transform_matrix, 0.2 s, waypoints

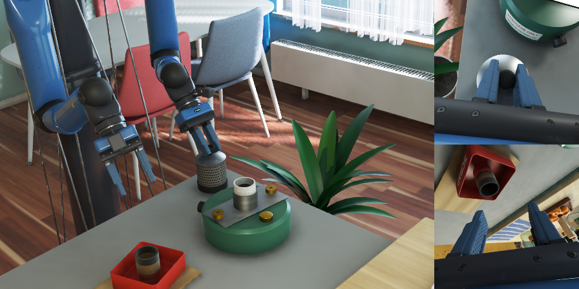R 535 -277 205, 61 -8 -79, 46 85 26, 60. L 426 53 122, 62 -6 -78, -10 -100 0, 25. Base. Camera 1571 -999 912, -65 61 -45, 71 70 -7
right matrix: -0.646 0.460 0.609 0.535 0.524 0.848 -0.084 -0.277 -0.555 0.265 -0.789 0.205; gripper: 0.060
left matrix: 0.777 -0.097 0.622 0.426 -0.076 -0.995 -0.060 0.053 0.625 0.000 -0.780 0.122; gripper: 0.025
base: 0.000 0.000 0.000

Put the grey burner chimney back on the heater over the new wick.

right matrix: -0.647 0.460 0.609 0.535 0.523 0.848 -0.085 -0.276 -0.555 0.264 -0.789 0.205
left matrix: 0.776 -0.097 0.624 0.433 -0.074 -0.995 -0.062 0.049 0.627 0.002 -0.779 0.154; gripper: 0.000
